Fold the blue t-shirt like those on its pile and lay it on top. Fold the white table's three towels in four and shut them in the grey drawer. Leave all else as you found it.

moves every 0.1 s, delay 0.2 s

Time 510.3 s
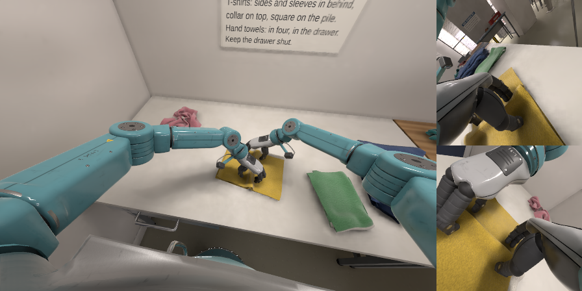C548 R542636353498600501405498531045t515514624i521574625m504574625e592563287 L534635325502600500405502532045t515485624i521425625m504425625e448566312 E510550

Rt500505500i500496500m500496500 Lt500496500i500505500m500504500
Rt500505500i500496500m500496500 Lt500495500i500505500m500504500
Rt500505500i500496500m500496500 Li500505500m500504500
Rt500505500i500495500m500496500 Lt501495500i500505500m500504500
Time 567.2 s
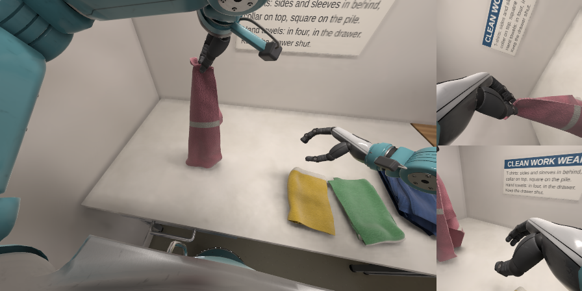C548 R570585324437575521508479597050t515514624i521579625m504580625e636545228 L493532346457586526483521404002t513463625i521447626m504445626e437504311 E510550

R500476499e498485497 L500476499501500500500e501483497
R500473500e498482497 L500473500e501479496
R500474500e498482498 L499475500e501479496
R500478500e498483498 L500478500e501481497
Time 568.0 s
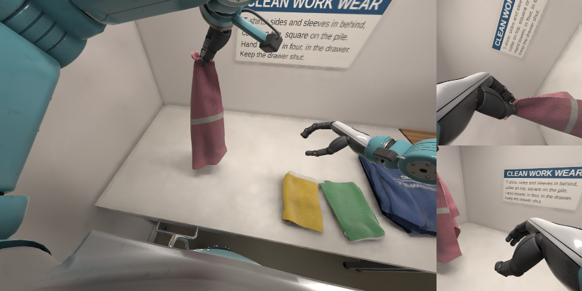C548 R571583328437575521508479597050t515514624i521579625m504580625e635550231 L493530350457586527483521404002t513463625i521447626m504445626e438507314 E510550

R500480500e498483499 L500479501e501481498
R500479501e498484499 L500479500e501481498
R500480501e498485499 L500480500e501482498
R500484500e497487499 L500484501e501484499
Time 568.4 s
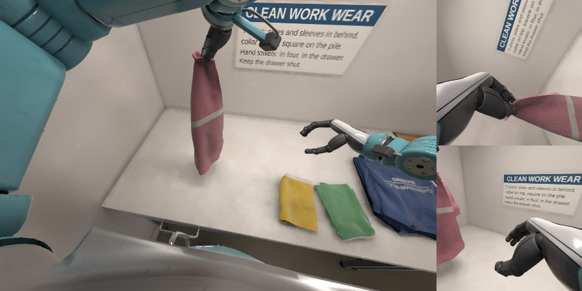C548 R571583330437575521508479597050t515514624i521579625m504580625e635552232 L494531352457586527483521404002t513463625i521447626m504445626e439508315 E510550

R500491500e497492498 L500491501e500488500
Re498498499 Le500495500
hold
hold
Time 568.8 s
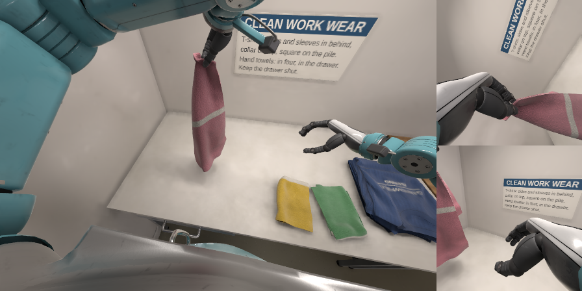C548 R572585332437575521508479597050t515514624i521579625m504580625e634555233 L494533353457586527483521404002t513463625i521447626m504445626e439510316 E510550

hold
hold
L500499500499500500500
hold
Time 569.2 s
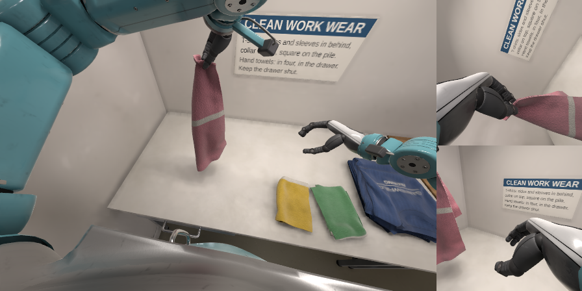C548 R572586332437575521508479597050t515514624i521579625m504580625e634556233 L494533353457586527483521404002t513463625i521447626m504445626e439511316 E510550

hold
hold
hold
hold
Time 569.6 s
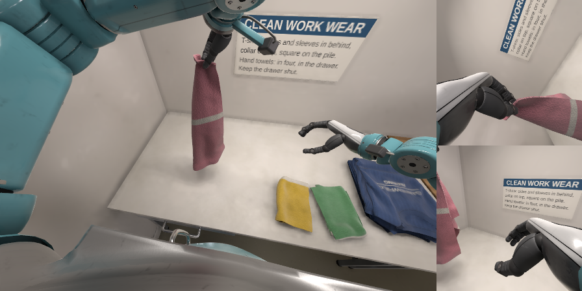C548 R572585332437575521508479597050t515514624i521579625m504580625e634556233 L494533354457587526483521404002t513463625i521447626m504445626e439511316 E510550

hold
hold
hold
hold
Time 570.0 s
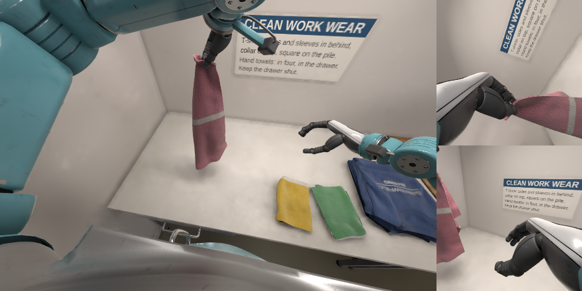C548 R572585332437575521508479597050t515514624i521579625m504580625e634556233 L494533354457587526483521404002t513463625i521447626m504445626e439511316 E510550

hold
hold
hold
hold
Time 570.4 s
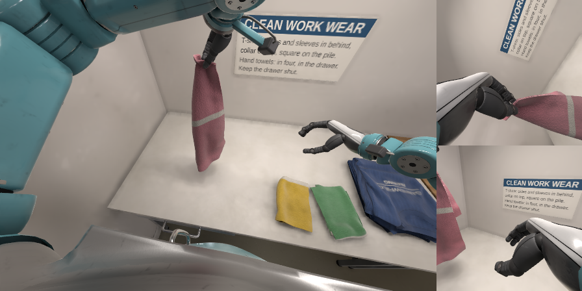C548 R572585332437575521508479597050t515514624i521579625m504580625e634556233 L494533354457587526483521404002t513463625i521447626m504445626e439511316 E510550

hold
hold
hold
hold
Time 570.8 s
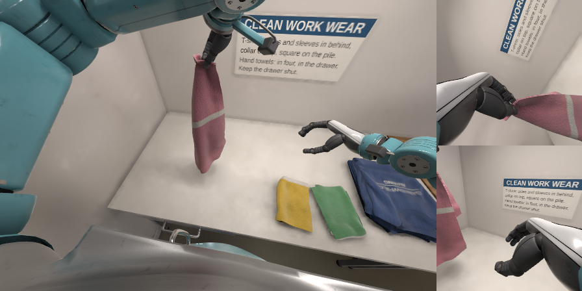C548 R572585332437575521508479597050t515514624i521579625m504580625e634556233 L494533354457587526483521404002t513463625i521447626m504445626e439511316 E510550

hold
hold
hold
hold
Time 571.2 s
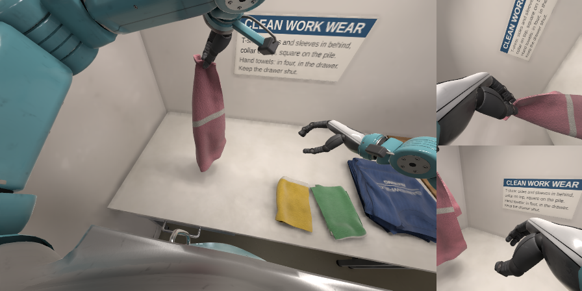C548 R572585332437575521508479597050t515514624i521579625m504580625e634556233 L494533354457587526483521404002t513463625i521447626m504445626e439511316 E510550

hold
hold
hold
hold
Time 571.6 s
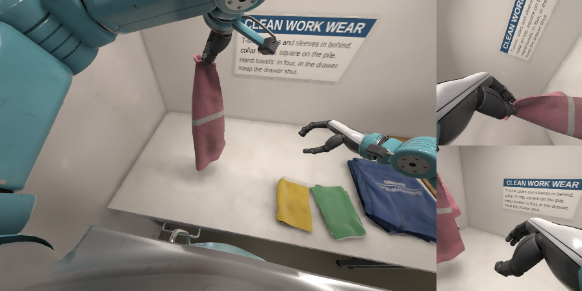C548 R572585332437575521508479597050t515514624i521579625m504580625e634556233 L494533354457587526483521404002t513463625i521447626m504445626e439511316 E510550

hold
hold
hold
hold
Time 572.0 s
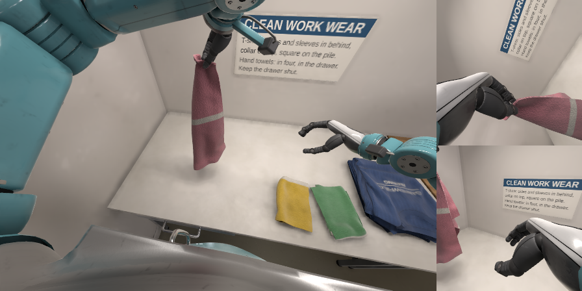C548 R572585332437575521508479597050t515514624i521579625m504580625e634556233 L494533354457587526483521404002t513463625i521447626m504445626e439511316 E510550

hold
hold
hold
hold
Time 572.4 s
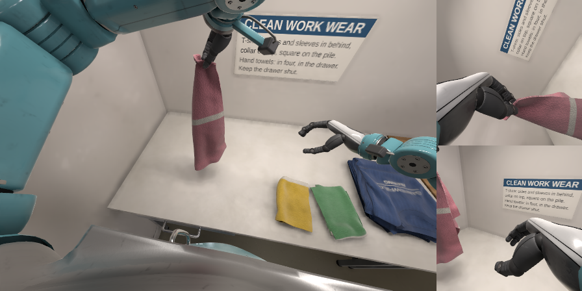C548 R572585332437575521508479597050t515514624i521579625m504580625e634556233 L494533354457587526483521404002t513463625i521447626m504445626e439511316 E510550

hold
hold
hold
hold
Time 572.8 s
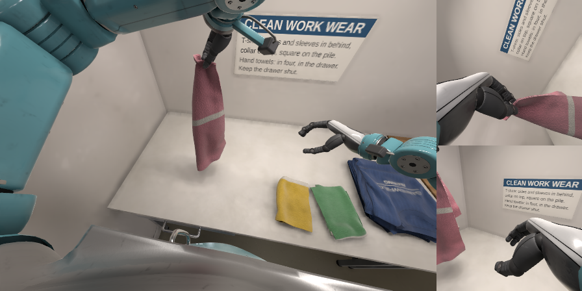C548 R572585332437575521508479597050t515514624i521579625m504580625e634556233 L494533354457587526483521404002t513463625i521447626m504445626e439511316 E510550

hold
hold
hold
hold
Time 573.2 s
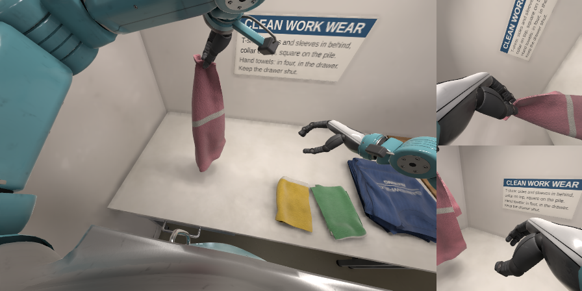C548 R572585332437575521508479597050t515514624i521579625m504580625e634556233 L494533354457587526483521404002t513463625i521447626m504445626e439511316 E510550

hold
hold
hold
hold
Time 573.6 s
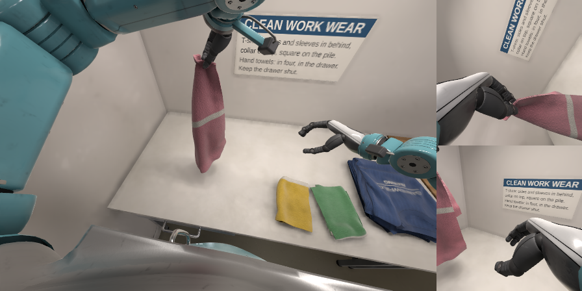C548 R572585332437575521508479597050t515514624i521579625m504580625e634556233 L494533354457587526483521404002t513463625i521447626m504445626e439511316 E510550

hold
hold
hold
hold
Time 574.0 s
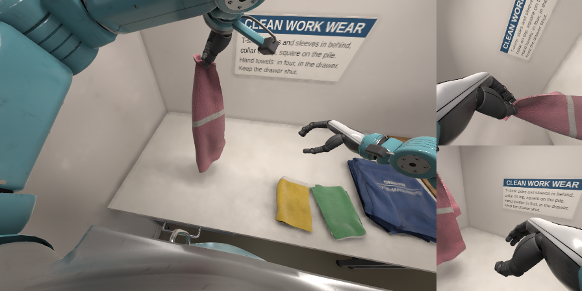C548 R572585332437575521508479597050t515514624i521579625m504580625e634556233 L494533354457587526483521404002t513463625i521447626m504445626e439511316 E510550

hold
hold
hold
hold
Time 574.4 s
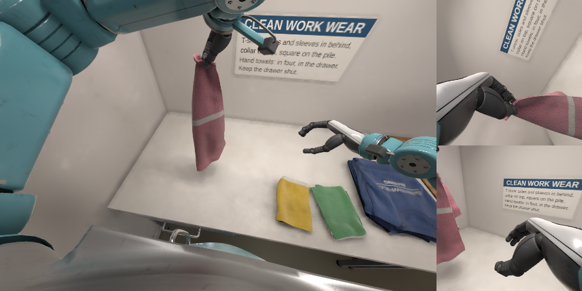C548 R572585332437575521508479597050t515514624i521579625m504580625e634556233 L494533354457587526483521404002t513463625i521447626m504445626e439511316 E510550

hold
hold
hold
hold
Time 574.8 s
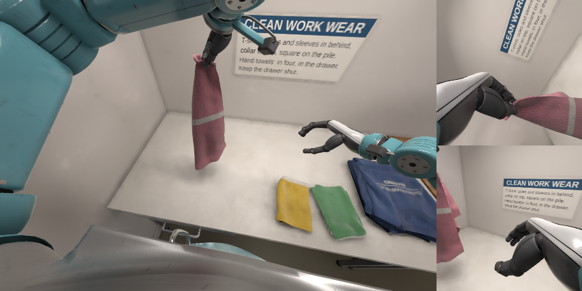C548 R572585332437575521508479597050t515514624i521579625m504580625e634556233 L494533354457587526483521404002t513463625i521447626m504445626e439511316 E510550

hold
hold
hold
hold
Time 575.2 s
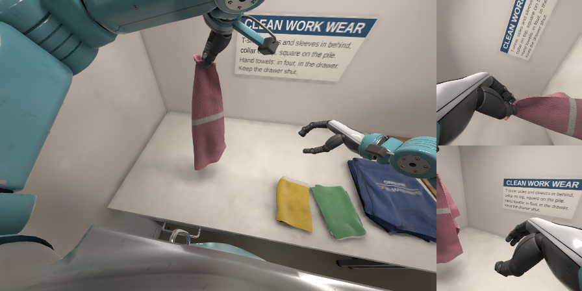C548 R572585332437575521508479597050t515514624i521579625m504580625e634556233 L494533354457587526483521404002t513463625i521447626m504445626e439511316 E510550

hold
hold
hold
hold
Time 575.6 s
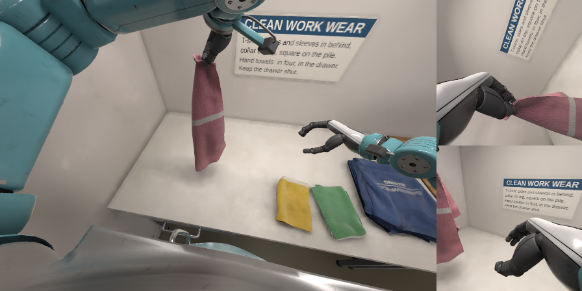C548 R572585332437575521508479597050t515514624i521579625m504580625e634556233 L494533354457587526483521404002t513463625i521447626m504445626e439511316 E510550

hold
hold
hold
hold
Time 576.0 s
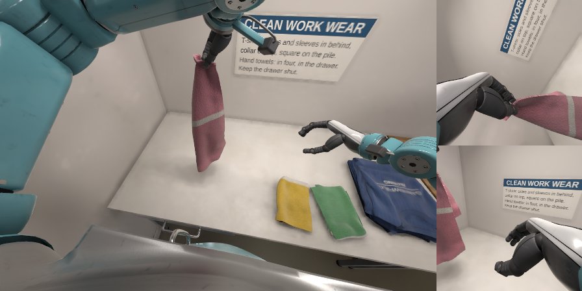C548 R572585332437575521508479597050t515514624i521579625m504580625e634556233 L494533354457587526483521404002t513463625i521447626m504445626e439511316 E510550

hold
hold
hold
hold
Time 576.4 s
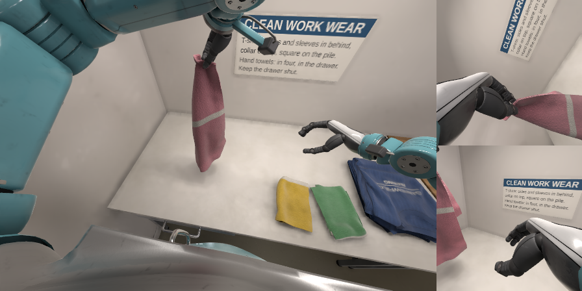C548 R572585332437575521508479597050t515514624i521579625m504580625e634556233 L494533354457587526483521404002t513463625i521447626m504445626e439511316 E510550

hold
hold
hold
hold
hold
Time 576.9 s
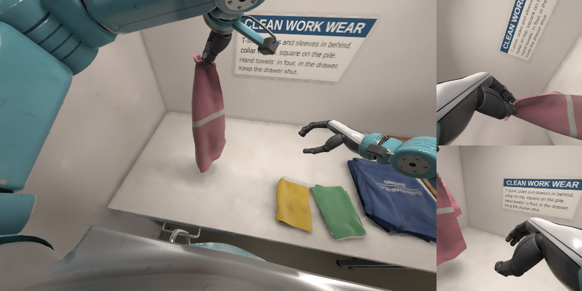C548 R572585332437575521508479597050t515514624i521579625m504580625e634556233 L494533354457587526483521404002t513463625i521447626m504445626e439511316 E510550

hold
hold
hold
hold
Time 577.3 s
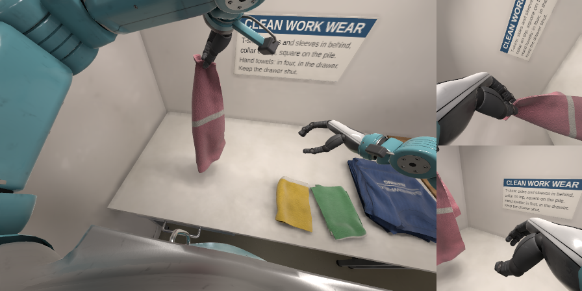C548 R572585332437575521508479597050t515514624i521579625m504580625e634556233 L494533354457587526483521404002t513463625i521447626m504445626e439511316 E510550

hold
hold
hold
hold
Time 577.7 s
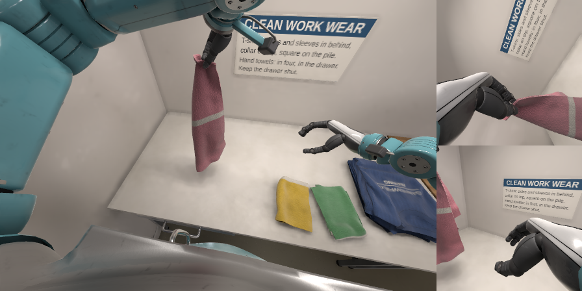C548 R572585332437575521508479597050t515514624i521579625m504580625e634556233 L494533354457587526483521404002t513463625i521447626m504445626e439511316 E510550

hold
hold
hold
hold
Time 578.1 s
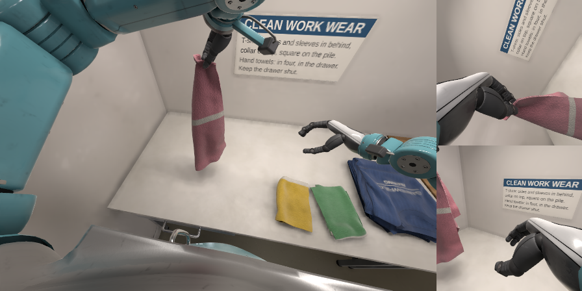C548 R572585332437575521508479597050t515514624i521579625m504580625e634556233 L494533354457587526483521404002t513463625i521447626m504445626e439511316 E510550

hold
hold
R500504501500499502500t500497500i500503500m500503500 L501500499500501500500
R499508502499498504500 L503499498501503500500e498495498
R498512503498498506500 L505499497501506500500e495492497
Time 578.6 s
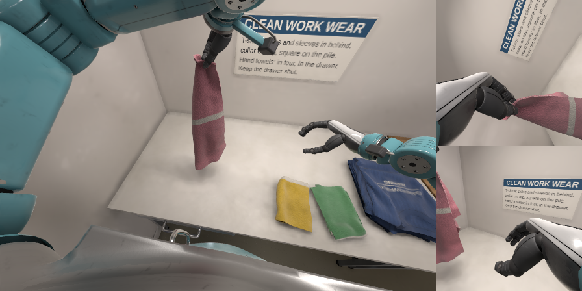C548 R572585332437575521508479597050t515514624i521579625m504580625e634556233 L494533354457587526483521404002t513463625i521447626m504445626e439511316 E510550

R497514504498497507500 L506500496500508500500e494493497
R496516505498496508500 L506500496500508500500e494493497
R496517505498496508500 L506500496500508500500e495494497
R495517505498496508500 L507499496500509500500e494494497
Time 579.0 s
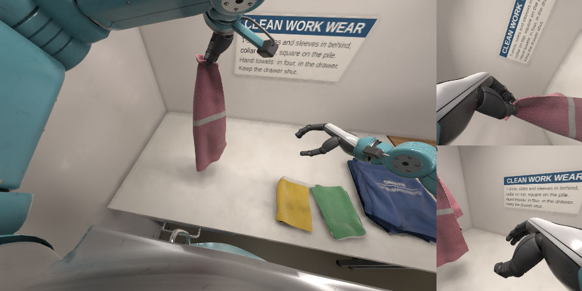C548 R570590333431570517506482598055t515512624i521582625m504582625e633558235 L496533353459586530476521405002t514462625i521447626m504445626e437508315 E510550

R495517505498496508500 L507500496500509500500e494494497
R495516505498497508500 L506500496500508500500
R494516505498497508500 L506500496500508500500i497527486
R494516505498496508500 L507499496500508499500
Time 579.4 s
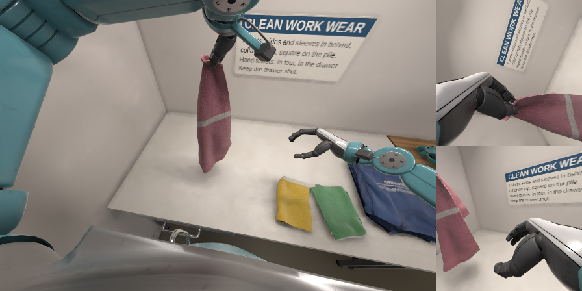C548 R568596335422561511502485599056t515512624i521582625m504582625e629566238 L499533351463586535464521409002t514462625i521447626m504445626e435505314 E510550

R493516505498496509500 L507499497500508499500
R493515505498496509500 L506500497500509500500
R493515505498497508500 L506500496500509500500
R493515505497497507500 L507500496500509500500
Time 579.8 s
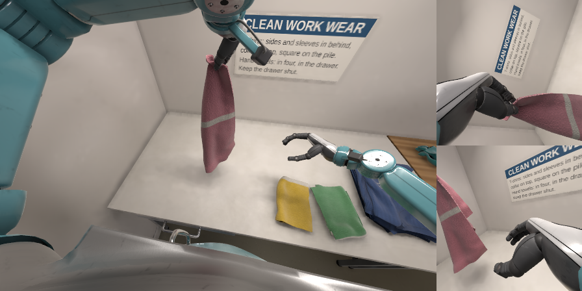C548 R565603337414551504498489599056t515512624i521582625m504582625e623576241 L502533350468586539454522414002t514462625i522447626m504445626e433506314 E510550

R492515505497497508500 L507500496500509500500
R491515506497497508500 L506500496500509499500
R490516506497498507500 L506500496501510499500
R490514506497498507500 L506499496501510499500
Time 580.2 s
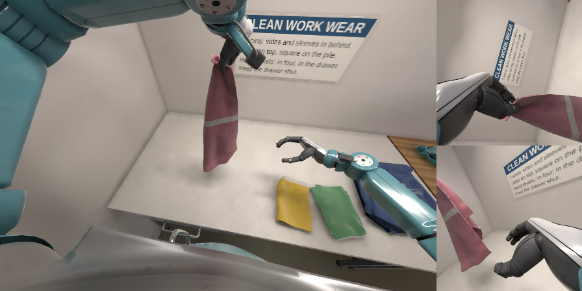C548 R562608338409542499495492600056t515512624i521582625m504582625e616583245 L504533348473586543444522420002t515462625i522446626m504445626e431507314 E510550

R490515505497497508500 L507499496500509500500
R490515505497497508500 L507500496500509500500e497507502
R490514506497497508500 L507500497500509500500
R489514506497497507500 L506500497500510499500
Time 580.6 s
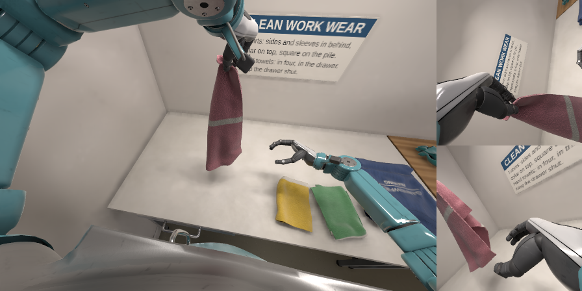C548 R558614340405531494492495600056t515512624i521582625m504582625e609588251 L507532347480586547433523429002t515462625i522446626m504445626e429509314 E510550

R488514505497498507500 L506500496500509499500
R490511504497498506500 L505500497500507500500
R493508503498499504500 L505500498500506500500
R496504502499499502500
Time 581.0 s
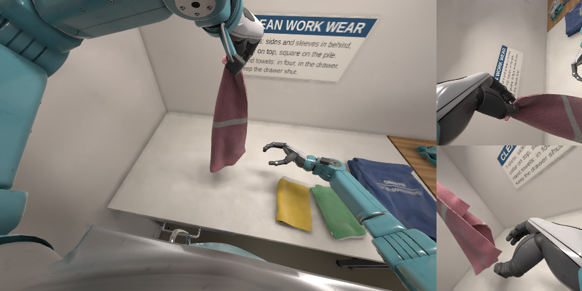C548 R553620343402518488487499599056t515512624i521582625m504582625e600591257 L511533345488586549424523440002t515462625i522446626m504445626e427512315 E510550

hold
hold
hold
hold
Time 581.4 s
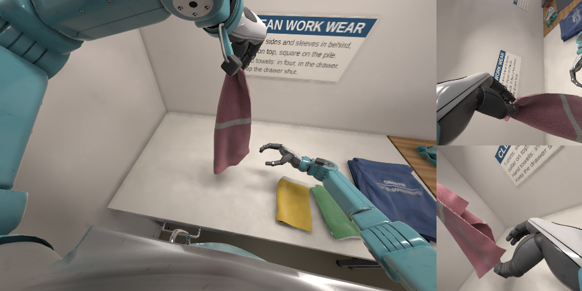C548 R550622344402514486486500599056t515512624i521582625m504582625e596592261 L512533345490586550421523444002t516462625i522446626m503445626e426512315 E510550

hold
R501500500
hold
hold
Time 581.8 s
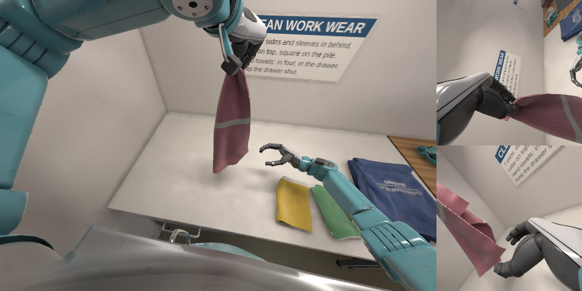C548 R550622343402514486486500599056t515512624i521582625m504582625e596592261 L512533345490586550421523444002t516462625i522446626m503445626e426512315 E510550

hold
hold
hold
hold
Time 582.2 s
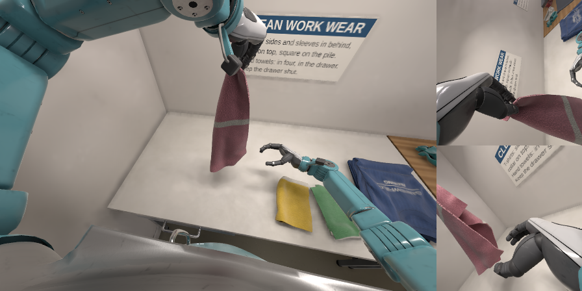C548 R551622344402514486486500599056t515512624i521582625m504582625e596592261 L512533345490586550421523444002t516462625i522446626m503445626e426512315 E510550

hold
hold
hold
hold
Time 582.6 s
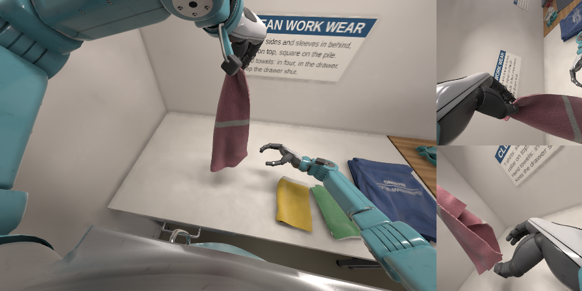C548 R551622344402514486486500599056t515512624i521582625m504582625e596592261 L512533345490586550421523444002t516462625i522446626m503445626e426512315 E510550

hold
hold
hold
hold
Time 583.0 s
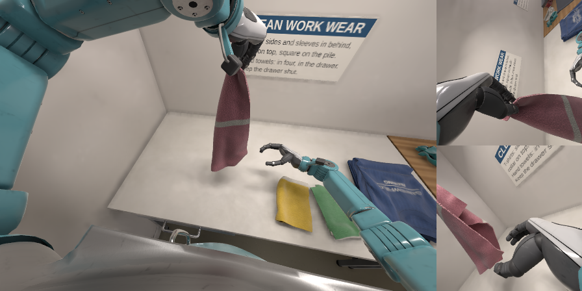C548 R551622344402514486486500599056t515512624i521582625m504582625e597592261 L512533345490586550421523444002t516462625i522446626m503445626e426512315 E510550

hold
hold
hold
hold
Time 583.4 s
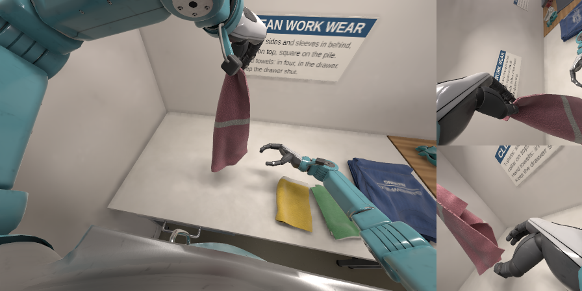C548 R551622344402514486486500599056t515512624i521582625m504582625e596592261 L512533345490586550421523444002t516462625i522446626m503445626e426512315 E510550

hold
hold
hold
hold
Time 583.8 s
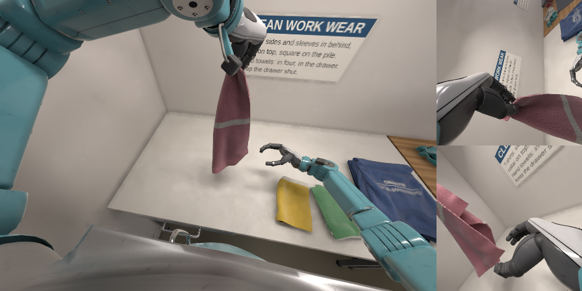C548 R551622344402514486486500599056t515512624i521582625m504582625e596592261 L512533345490586550421523444002t516462625i522446626m503445626e426512315 E510550

hold
hold
hold
hold
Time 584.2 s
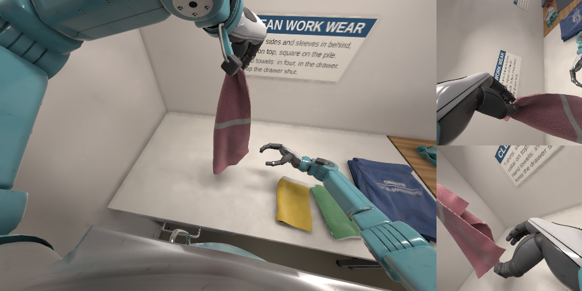C548 R551622344402514486486500599056t515512624i521582625m504582625e596592261 L512533345490586550421523444002t516462625i522446626m503445626e426512315 E510550

hold
hold
hold
hold
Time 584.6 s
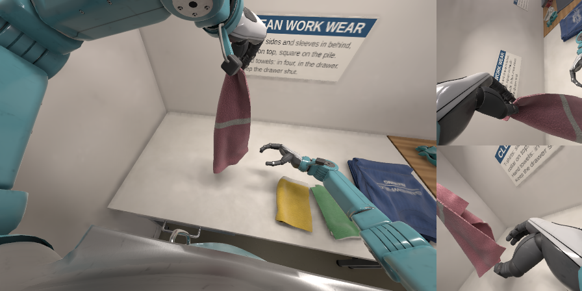C548 R551622344402514486486500599056t515512624i521582625m504582625e596592261 L512533345490586550421523444002t516462625i522446626m503445626e426512315 E510550

hold
hold
hold
hold
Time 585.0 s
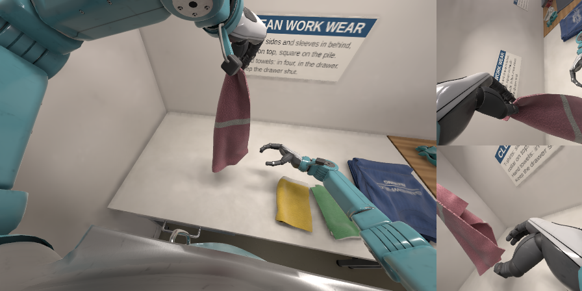C548 R551622344402514486486500599056t515512624i521582625m504582625e596592261 L512533345490586550421523444002t516462625i522446626m503445626e426512315 E510550

hold
hold
hold
hold
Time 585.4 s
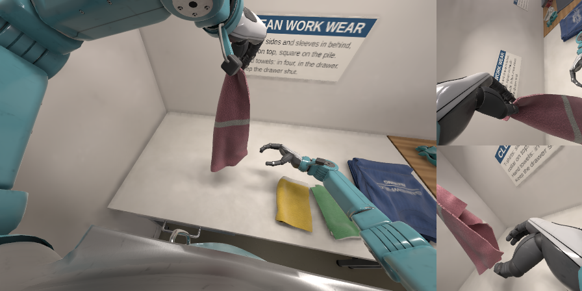C548 R551622344402514486486500599056t515512624i521582625m504582625e596592261 L512533345490586550421523444002t516462625i522446626m503445626e426512315 E510550

hold
hold
hold
hold
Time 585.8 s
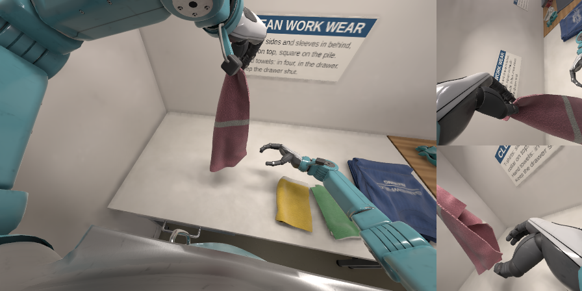C548 R551622344402514486486500599056t515512624i521582625m504582625e596592261 L512533345490586550421523444002t516462625i522446626m503445626e426512315 E510550

hold
hold
hold
hold
